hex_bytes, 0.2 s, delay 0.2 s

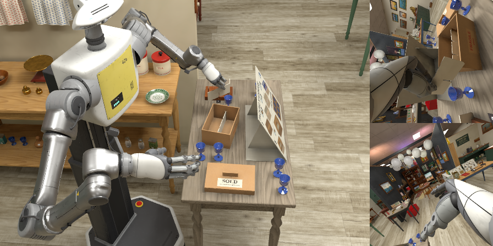R -64 828 800, 59 43 69, 79 -14 -59, 104, tips 9 -10 133, 25 112 135, 7 113 135, -11 113 131. L 125 1264 1695, 58 79 19, -39 6 92, 0, tips 18 -45 133, 18 -56 135, 7 -48 67, -12 -46 60. Base. Camera 2238, -4 66 75, 100 6 0

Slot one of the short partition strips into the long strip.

8008008008008008000008008008008008008008008008008008008008196CC7CF9197FE954FFF800800800800800800800800800800800800800800800
